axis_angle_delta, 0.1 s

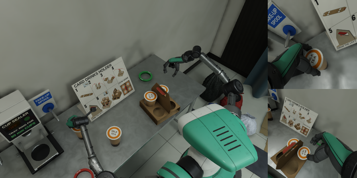R 539 -298 298, -5 32 -94, 99 16 0, 44, tips 15 17 125, 24 76 126, 7 76 125, -10 40 66, -22 39 59. L 709 328 124, 1 -5 -100, -99 -15 0, 83, tips 15 3 125, 24 -97 125, 6 -94 125, -10 -41 58, -21 -40 53. Base. Camera 11 515 1233, 47 -44 -76, -68 -74 1

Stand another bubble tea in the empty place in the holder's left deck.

right position: 0.0 0.0 0.0; rotation: -0.44 0.90 0.00 0.1; gripper: 4.4; thumb: 0.0 0.0 0.0; index: 0.0 0.0 0.0; ring: 0.0 0.0 0.0; little: 0.0 0.0 0.0
left position: 0.1 0.0 0.5; rotation: -0.13 0.99 -0.09 0.1; gripper: 6.8; thumb: 0.1 -2.3 0.2; index: -0.1 1.7 0.1; middle: 0.1 0.9 0.0; ring: 0.0 -0.1 -0.2; little: 0.0 -0.1 -0.1
base: 0.0 0.0 0.0
